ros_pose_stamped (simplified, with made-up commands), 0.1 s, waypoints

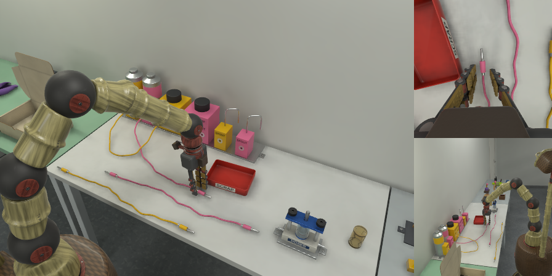R 529 -223 30, -1 -9 -100, -99 10 0, 33. Base. Camera -202 -669 954, 68 38 -63, 48 -88 0
pose: {position: {x: 0.5291, y: -0.2233, z: 0.0298}, orientation: {x: 0.669, y: -0.742, z: 0.030, w: 0.031}}
gripper: {position: 0.0326}
base: {forward: 0.0000, left: 0.0000, turn_left: 0.000}

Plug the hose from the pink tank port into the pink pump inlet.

pose: {position: {x: 0.5276, y: -0.2227, z: 0.0171}, orientation: {x: 0.665, y: -0.745, z: 0.030, w: 0.030}}
base: {forward: -0.0004, left: 0.0000, turn_left: 0.000}
